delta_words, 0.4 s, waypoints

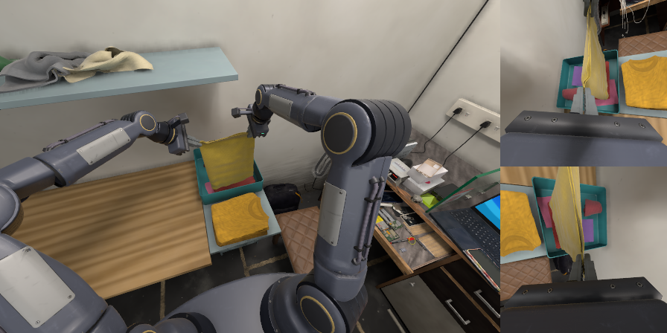R -1 447 593, -27 88 39, -26 -46 85, 3. L -198 446 532, 45 73 52, 26 45 -86, 2. Base. Camera 1571, 0 73 68, 100 0 0

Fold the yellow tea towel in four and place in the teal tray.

R right 8 up 11 near 25 tipnear 4 tipright 1 open 3 L right 8 up 12 near 25 tipnear 3 tipright 1 close 1 B500499500
